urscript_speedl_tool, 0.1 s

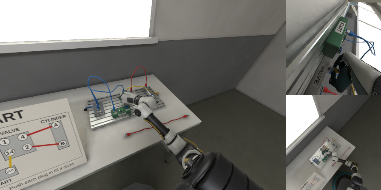R -86 500 583, -25 29 92, -97 -4 -25, 2, tips 16 35 105, 18 58 107, 6 45 63, -10 43 56, -22 42 51. Base. Head -41 36. Camera 566, 5 65 76, 100 -7 0

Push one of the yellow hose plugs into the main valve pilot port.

speedl(in_tool([0.020, -0.002, 0.003, 0.00, 0.00, 0.00]), a=5)
rq_move(255)
set_thumb([0.000, 0.000, 0.000])
set_index([0.000, 0.000, 0.000])
set_middle([0.000, 0.000, 0.000])
set_ring([0.000, 0.000, 0.000])
set_little([0.000, 0.000, 0.000])
set_base([0.000, 0.000, 0.00])
set_head([0.00, 0.00])
